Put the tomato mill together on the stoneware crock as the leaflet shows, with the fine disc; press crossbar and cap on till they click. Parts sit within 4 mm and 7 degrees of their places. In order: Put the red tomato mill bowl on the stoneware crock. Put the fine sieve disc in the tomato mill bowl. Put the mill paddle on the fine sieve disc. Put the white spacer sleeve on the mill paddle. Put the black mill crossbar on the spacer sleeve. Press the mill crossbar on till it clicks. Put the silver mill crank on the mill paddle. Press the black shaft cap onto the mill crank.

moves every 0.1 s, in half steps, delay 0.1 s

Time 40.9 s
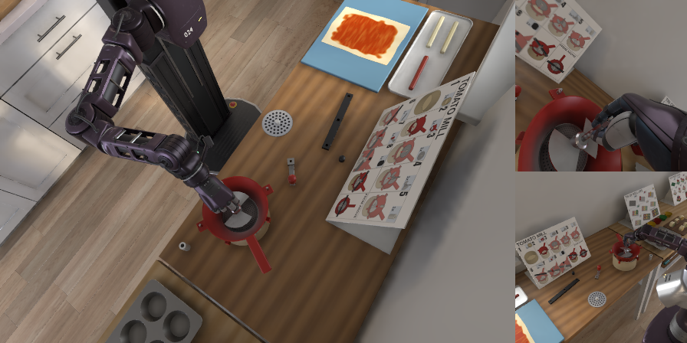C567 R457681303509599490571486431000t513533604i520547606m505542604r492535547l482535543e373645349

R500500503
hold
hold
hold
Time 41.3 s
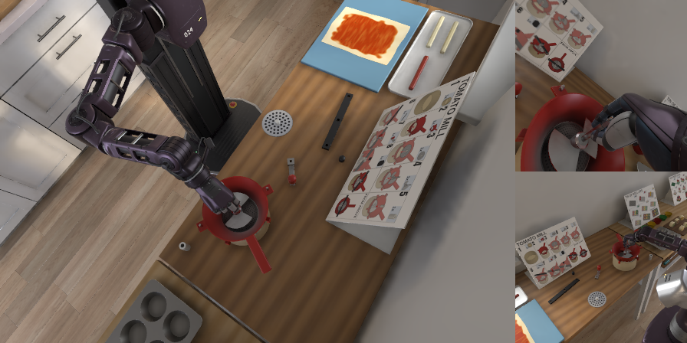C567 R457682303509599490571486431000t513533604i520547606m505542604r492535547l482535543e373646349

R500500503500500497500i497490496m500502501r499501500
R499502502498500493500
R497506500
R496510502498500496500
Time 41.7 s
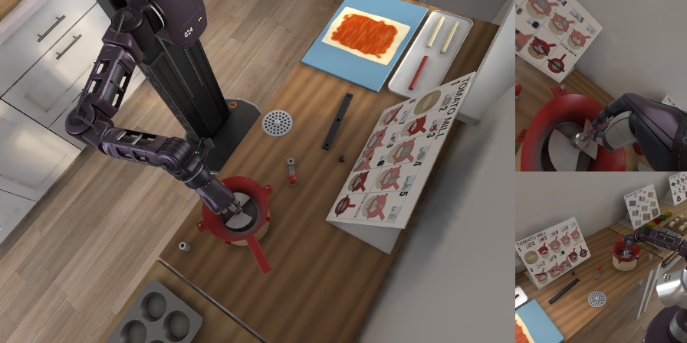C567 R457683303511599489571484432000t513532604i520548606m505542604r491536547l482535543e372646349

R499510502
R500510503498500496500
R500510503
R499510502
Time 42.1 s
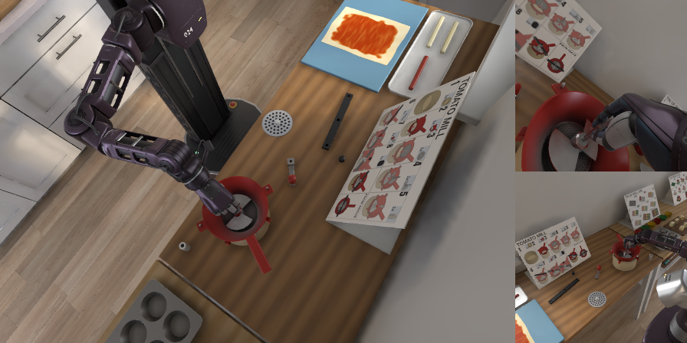C567 R456685303514598488571482432000t513532604i519548606m505542604r491536547l482536543e371647349

R499508502
R500508503
R500510503t501507498i499493497m500501501
Rt500502499i500498499m500501500
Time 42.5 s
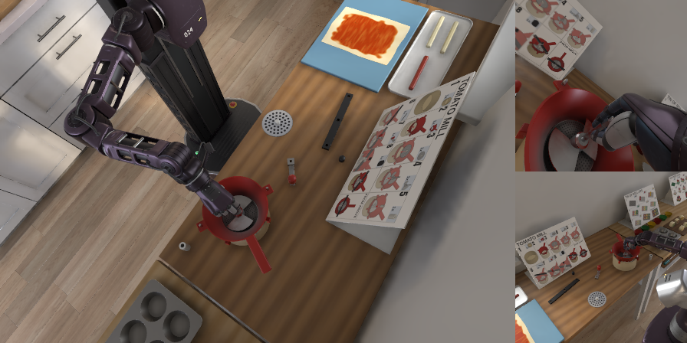C567 R456687303515598488571481432000t513532604i519548606m505542604r491536547l482536543e371647350

Rt500499500i500501500
Rt500496500i499503500m500504500
Rt500494500i499505500m500507500
Rt500491500i499508499m500514500r500500503l500500502
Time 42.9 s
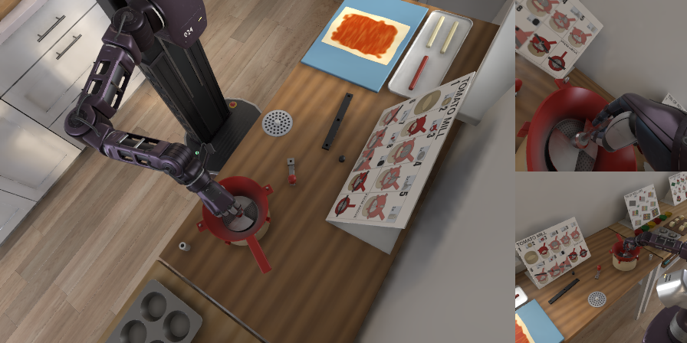C567 R456688303515598488571481432005t513530604i519551606m505544604r491536547l482536543e371648350

Rt500494501i500506500m500514501r500499503l501498504
Ri501503500m500507501r500498506l501498505
Ri501500500m500501501r500499503
Rr500501503
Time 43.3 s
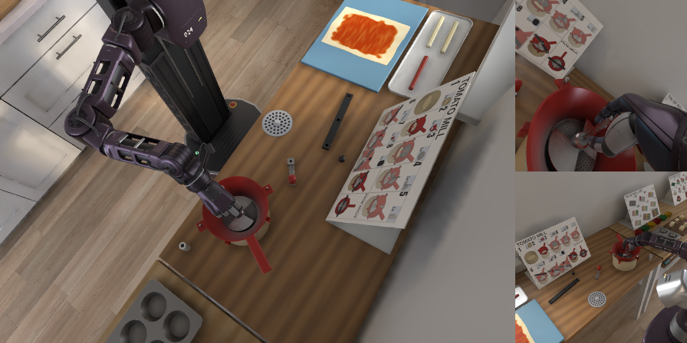C567 R456688303515598488571481432022t513523604i519557606m505558605r491535551l482534547e371648350

Ri500499500r500500502l500500501
Rl500500501
hold
Rr500500501l500500501
R500486503
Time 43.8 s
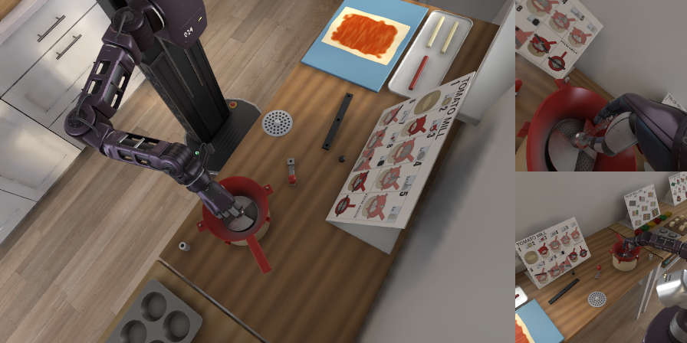C567 R456688303515598488571481432021t513523605i520556606m505557605r491534554l482533549e371648350

R500468503t500499500r500499501e498486499
R489448491503506497500t500489500i500510500m500510500l501499500
R469436472505512494500
R447444451512520489500
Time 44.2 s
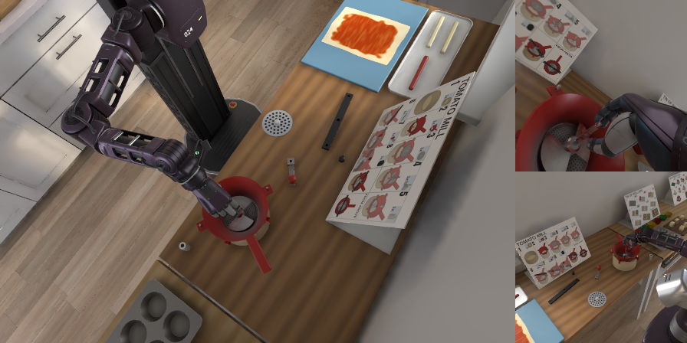C567 R454679300516598489567481429036t513515605i520564606m505564605r491533556l482533550e369645350

R431462436516526484500
R424484432517530483500
R420502439518532484500
R414516450518532484500
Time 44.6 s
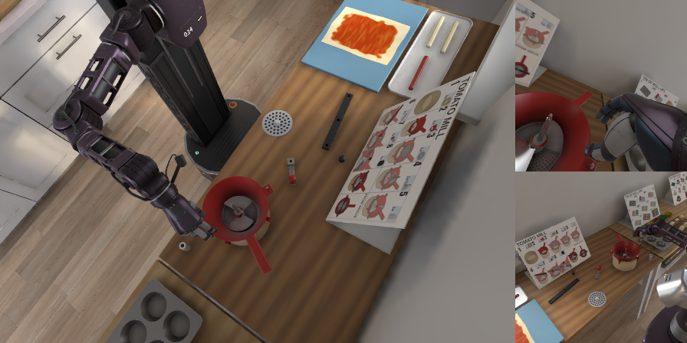C567 R441675288525597496552484416041t513512605i520566606m505567605r491533556l482532550e366644351

R410530462518532484500
R407542478516530484500
R405554492516530484500
R411560502516528484500
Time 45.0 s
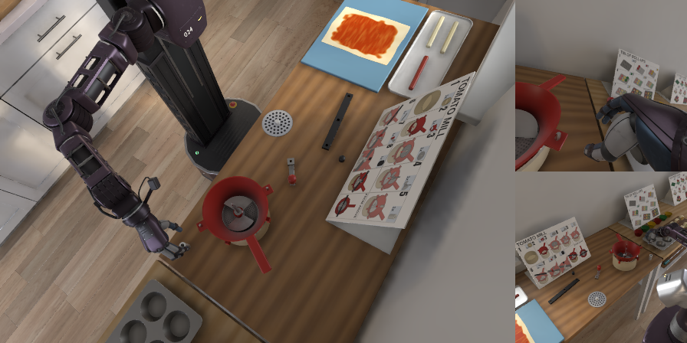C567 R422682281536593502530490405042t513512605i520566606m505567605r491533556l482532550e358644354

R419562504516524487500
R434558505513520490500e474502515
R449554505509516492500e484506510
R471546504504510495500e495506503
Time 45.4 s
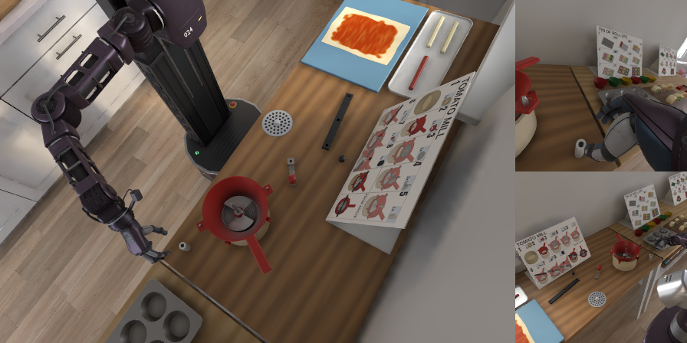C567 R407694282545589505514498401042t513512605i520566606m505567605r491533556l482532550e350643359

R487538503501504498500e504504495
R499526502e507504495
Re505504497
hold
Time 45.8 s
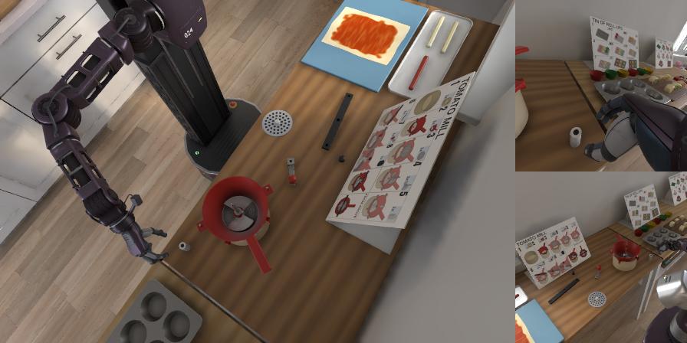C567 R404701281547588505511499401042t513512605i520566606m505567605r491533556l482532550e349644359

R502498504
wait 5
R503498503
hold
hold
R506502502t500502500i500498500m500499500
R513510503t500505500m500498500
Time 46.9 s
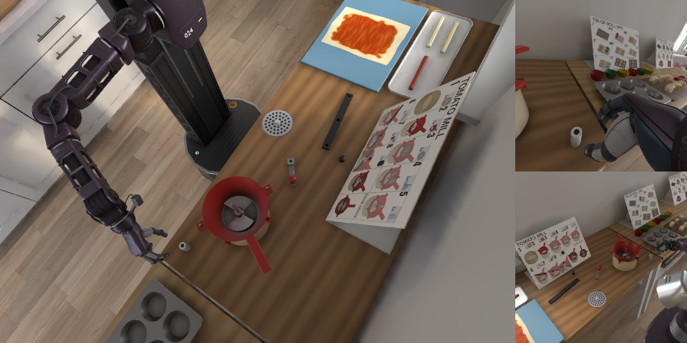C567 R404701282546588505511500401042t513512605i520566606m505567605r491533556l482532550e349644359

R522520502t500510499i500495499m500496499r500501498l500501499
R533530501t500503500i500498500m500498500r500501500l500501500
R538538501t500499500l500500501
R532538503500502500500i500501500r500500501
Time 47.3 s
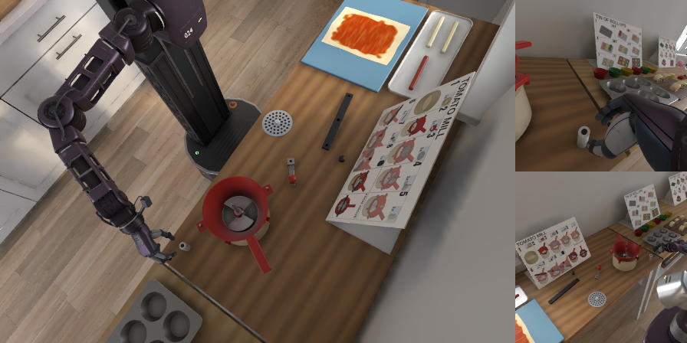C567 R409706282546588505511500401032t513518604i520562605m505564605r491534555l482533549e352646358

R520532504
R515522504t500499500
R510514503500500500500t500505500i500495500m500495500
R507508504
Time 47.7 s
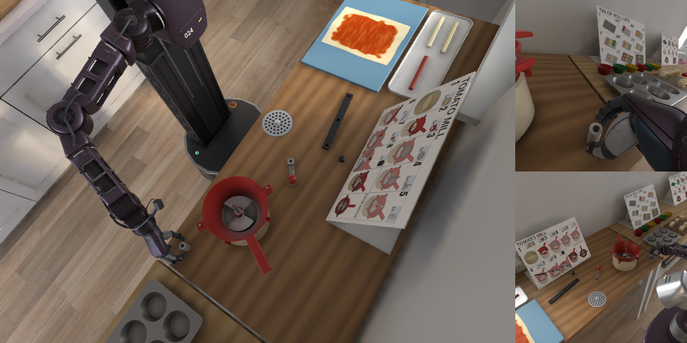C567 R413713282547588505510500401034t513516605i520563605m505564605r491534556l482533550e356648355

Rt500505500i500495500m500495500
Rt500504500i500495500m500495500
Rt500504500i500495500m500495500
Rt500504500i500495500m500495500
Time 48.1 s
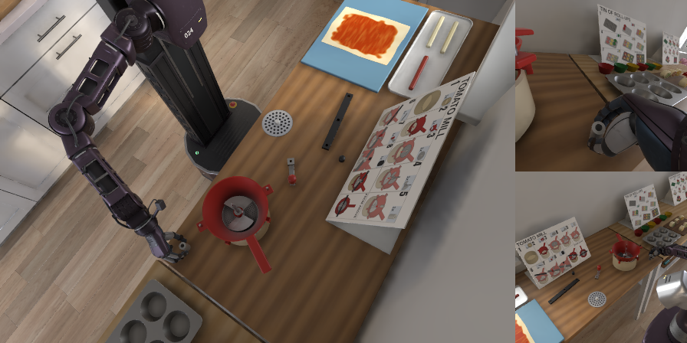C567 R413714282547588505510500401020t513523605i520555605m505556605r491534556l482533550e357649355

Rt500504500i500495500m500495500
Rt500505500i500495500m500495500
Rt500500499i500494500m500500499
R502500504t500506498i500498499m500497498
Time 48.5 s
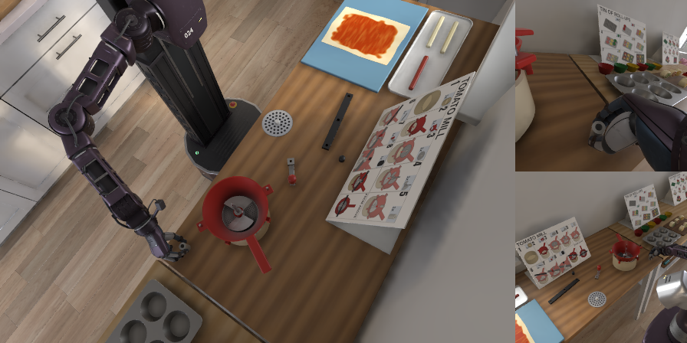C567 R413713282547588505510500401015t513524605i520551606m505553606r491534556l482533550e357649355

Rt501513496i499496498m500494497r500500498l500500498
Rt502518495i498495498m500493498
R503490503t502516495m500493497r500500497l501500498
R502474501t501515495i499493497m500492497l501501498
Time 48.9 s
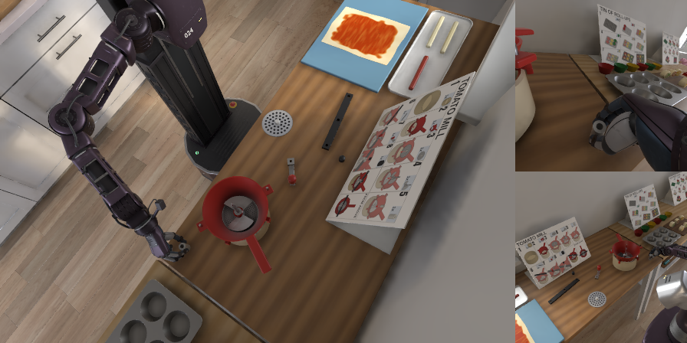C567 R413713282547588505510500401013t513527604i520551606m505553605r492534554l482533548e356649355

R502450501i499492497r500500498
R502424504r500500498l500500498
R503406505t501515495m499491496r500500498l500500498
R509398508500498500500t501516494r500500498
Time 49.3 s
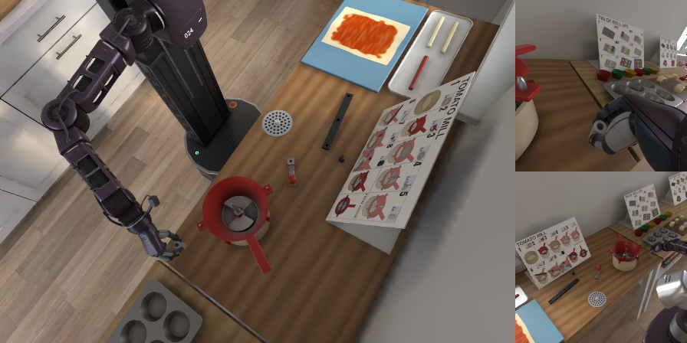C567 R413702282547588505510500401012t513526604i520550605m506553605r492534551l482533546e354646356

R518398512498496499500r500500498l500500498
R530400517496492499500r500501498
R545408524493490499500
R559418533491486498500
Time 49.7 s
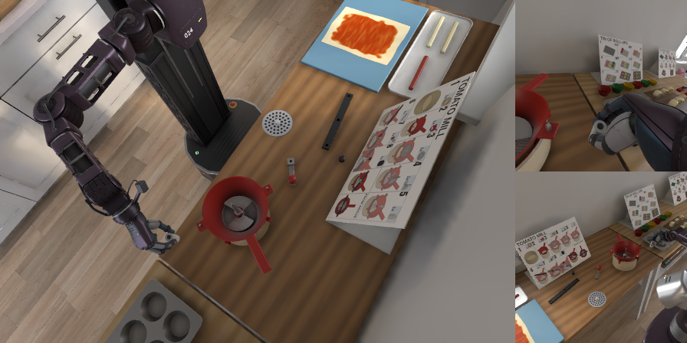C567 R419679285547588504515497401012t513527604i520550605m505553605r492535549l482533544e351643358

R570428537490484497500t501516495r500501498l500501499
R578438541488482495500
R582450545487480494500
R586464547485478496500
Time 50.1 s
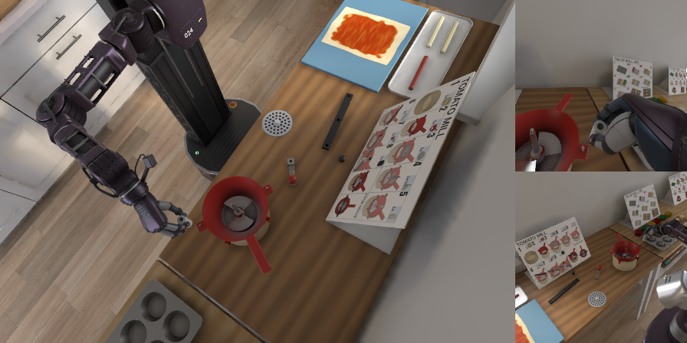C567 R432667292548587503525489404012t513527604i520550605m505553605r492535547l482534543e354643357

R588480547485478496500
R585494544487480497500
R572508539490484497500
R555520530491486495500
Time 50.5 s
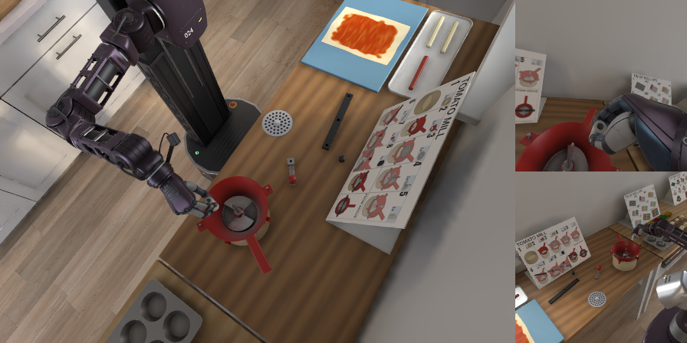C567 R450664301550587501538479410012t513527604i520550605m505553605r492535547l482534543e360644353

R536528522494490498500
R515528510
R503520505
hold
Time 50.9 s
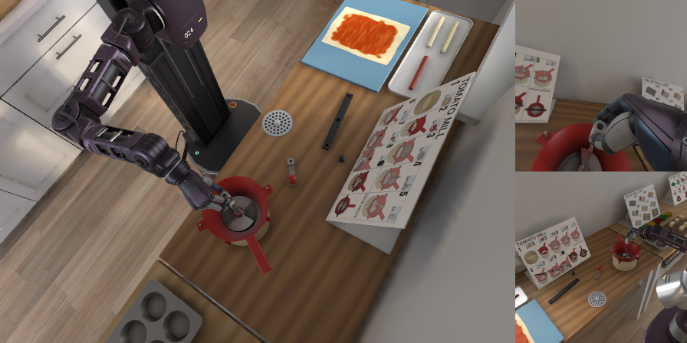C567 R456669304551586501543476413012t513527604i520550605m505553605r492535547l482534543e363646352

hold
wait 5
R500498500
hold
hold
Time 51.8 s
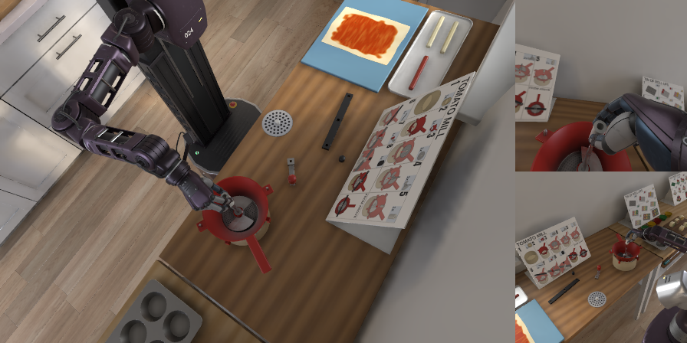C567 R456669304551586502543476413012t513527604i520550605m505553605r492535547l482534543e363646352

hold
R502502504496500502500
R503506505492502504500
R502508507489502507500t500516495i499492497r500501500l500501500
R503510505491500505500
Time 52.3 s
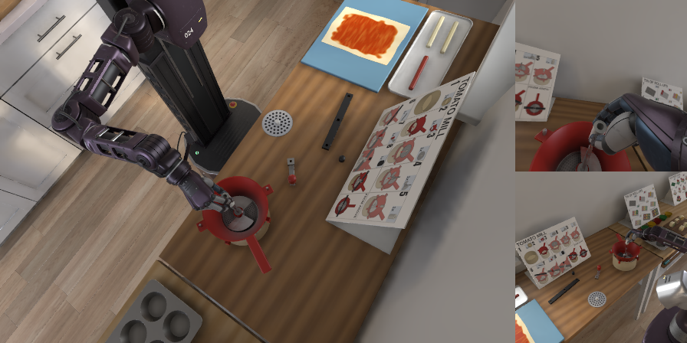C567 R456670304550586499543474413012t513527604i520550605m505553605r492535547l482534543e363646352

R502510504495500503500
R500510503
R500508503
R500508503
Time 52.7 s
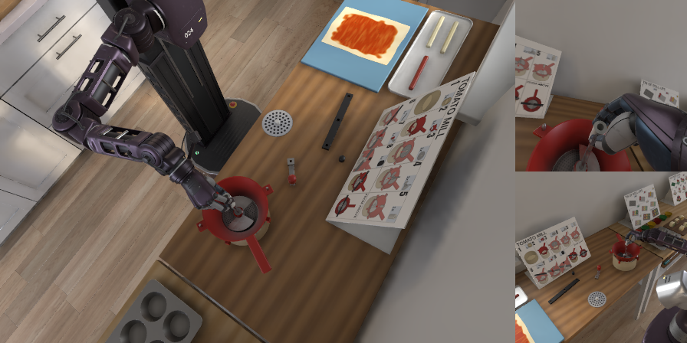C567 R456673304548588495543472414012t512526604i520550605m505553605r492536547l482535543e363647352

R499508504
R499508504
R499510504
R503510500509500505500
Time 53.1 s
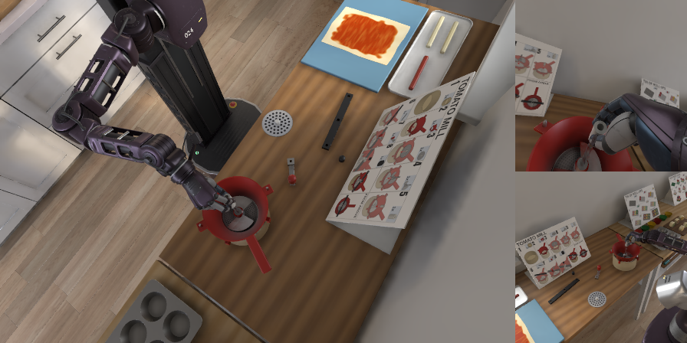C567 R456674304548588495543472414012t512526604i521550605m505553605r492536547l482535543e362647352

R505508494521500509500
R506506492524500512500e531496487
R505506494522500511500e529492487
R503508497515500507500
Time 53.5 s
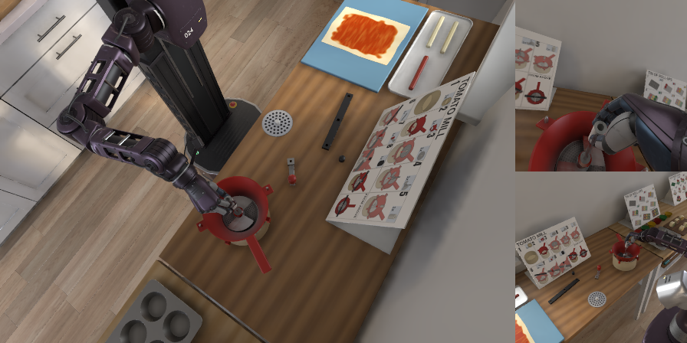C567 R456677303543590505544484412012t512526604i521550605m505553605r492536547l482535543e366647351

R501508498507500504500
R503508500505500504500
R503508500506500505500
R501508498
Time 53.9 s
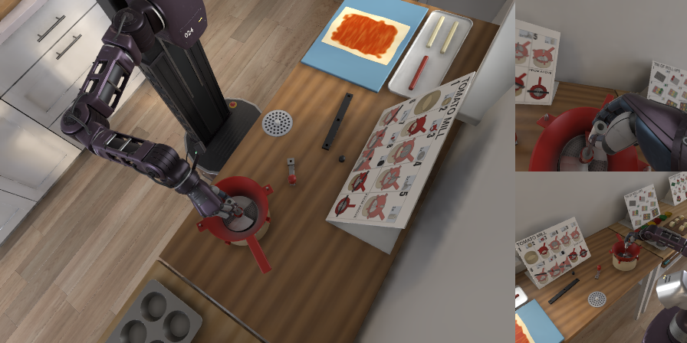C567 R457678303540591512545493411012t512526604i521550605m505553605r492536547l482535543e369647350

R502508501503500503500
R502500501500500500500
R500500503496500499500
hold
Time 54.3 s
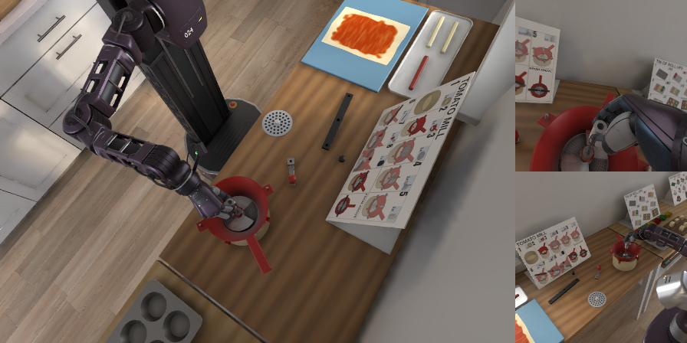C567 R457678303538591515545495411012t513526604i521550605m505552605r492536547l482535543e370647350

hold
hold
hold
R500502503
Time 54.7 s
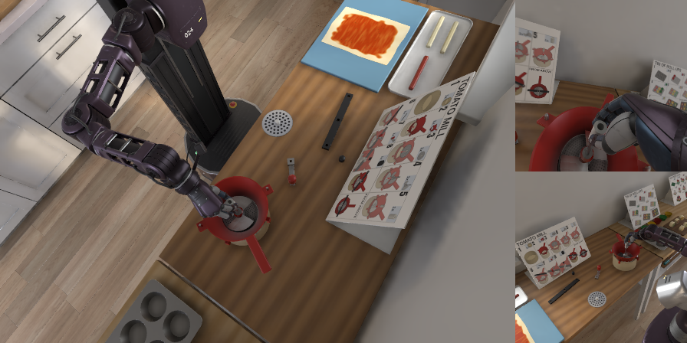C567 R457678303539591513545494411012t513526604i521550605m505552605r492536547l482535543e370647350

R499500502501500498500
R498496499505500497500
R497492497508500496500t502516494i498492497
R498492499507500498500
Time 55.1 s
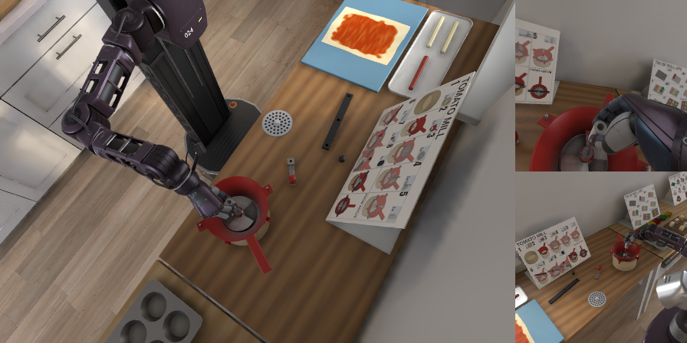C567 R457678303540591515545495411012t513526604i521550605m505552605r492536547l482535543e369647350

R500496500504502498500
R502502501
R500508503500500500500
R500510503
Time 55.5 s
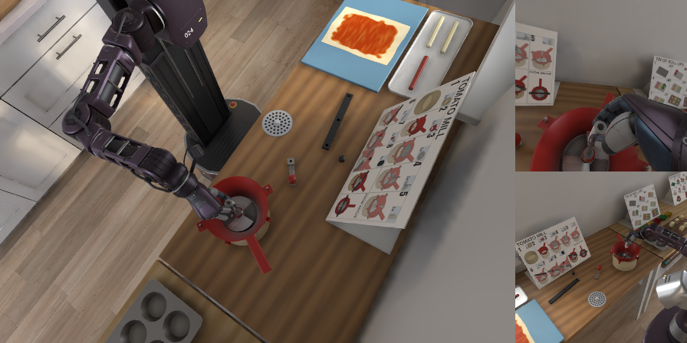C567 R457678302541589518544497410012t513526604i520550605m505552605r492536547l482535543e370647350

R502510504496500502500
R502508507493500505500
R502504507493500505500
hold
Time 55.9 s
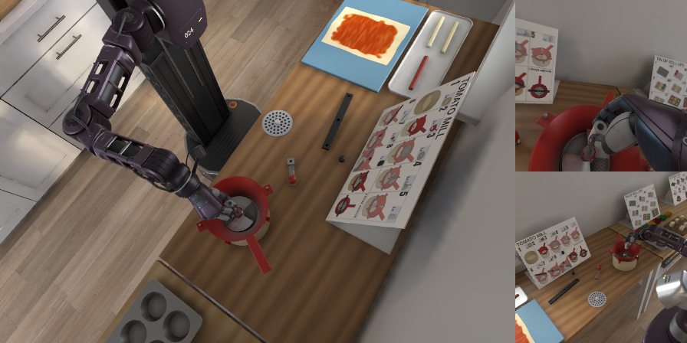C567 R457680302540590516544496410012t513526604i520550605m505552605r492536547l482535543e370647350

hold
R500512503
R502526501
R500538503
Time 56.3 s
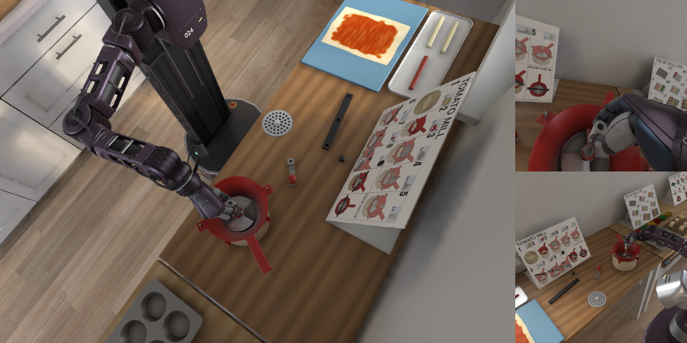C567 R457682303539591514544495411012t513526604i520550605m505552605r492536547l482535543e370648350

R500540503
R499536502
R500528503
R500520503
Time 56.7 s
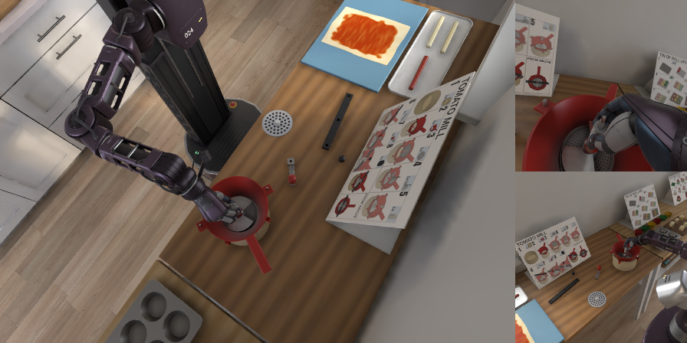C567 R457689302539591514545495411012t513526604i520550605m505552605r492536547l482535543e370649350

R500514503t500512496i498494498m500494498
Rt500504499i499498499m500498499
R500504503t500499500i500501500m500501500
Rt500497500i501503500m500503500
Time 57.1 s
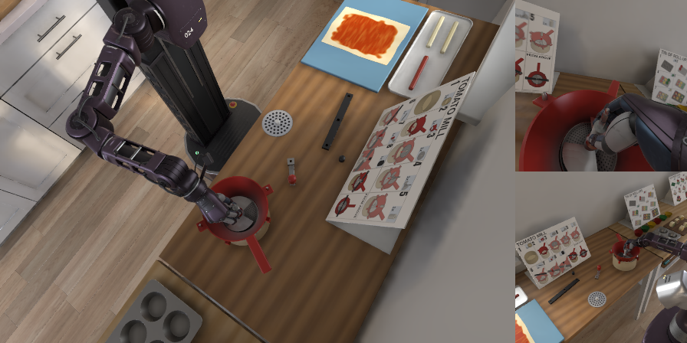C567 R457692303539591514544495411013t513526604i520551605m505553605r492536547l482535543e370650350

Rt500495500i500504500m500505500
Rt500492500i500509500m500507500r500498502l501498502
Rt500495500i500507500m500505500r500499503l500499502
Rr500498506l500499504
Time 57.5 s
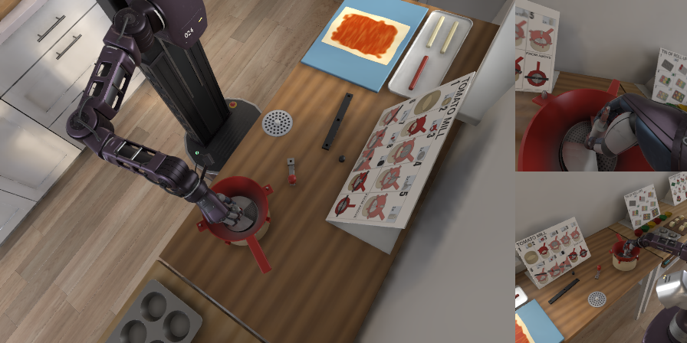C567 R457692303539591514544495411027t513519604i520558605m505559605r492535548l482534544e370650350

Rl500499503
Rr500500503l500500502
Rr500500502l500500501
Rl500500501
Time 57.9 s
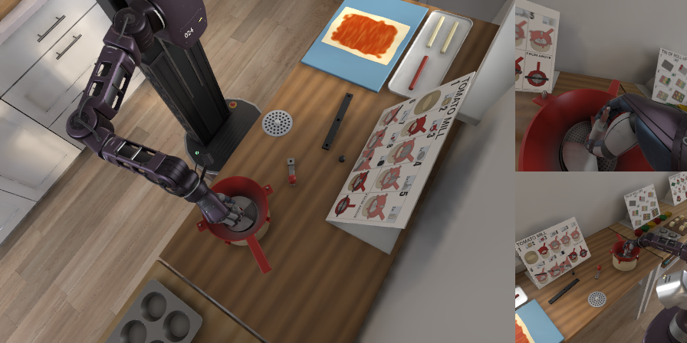C567 R457692303539591514544495411030t513518604i520560605m505561605r492534555l482533549e370650350

Rr500500502l501499503
hold
R497488500
R488472498
R490450502t499493500i500507500m501507500
R501430514499496502500
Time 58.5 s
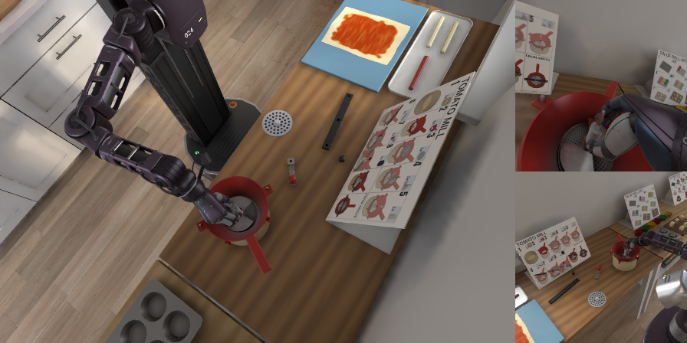C567 R455689302539591514544495410030t513518604i520561605m505561605r492534556l482533550e369649350

R529434534496492505500
R560458560494486508500m500502500
R580484576492482509500
R585496583492482509500e554498488
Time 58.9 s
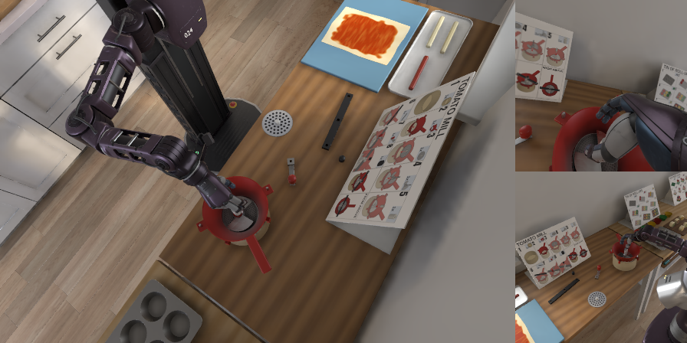C567 R465678313533593514552494415043t512511604i520567605m506568605r492534556l482533550e375648349

R585500583492482509500
R585500583491482511500
R585504583491482511500
R585508583492482509500
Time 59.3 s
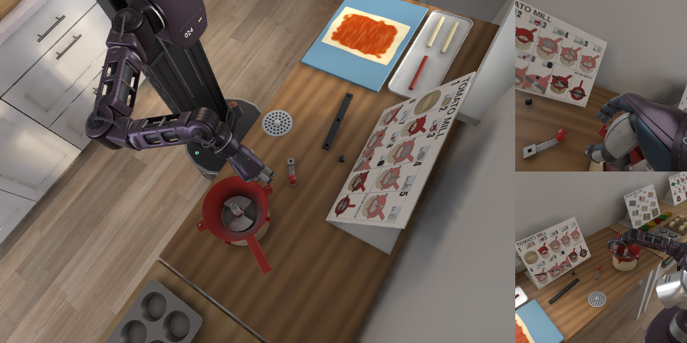C567 R480678327526596512562493422043t512511604i520567605m505568605r492534556l482533550e385648347

R585512583492482509500
R583516584492482509500e589498508
R582520580492482509500
R582524580492482509500
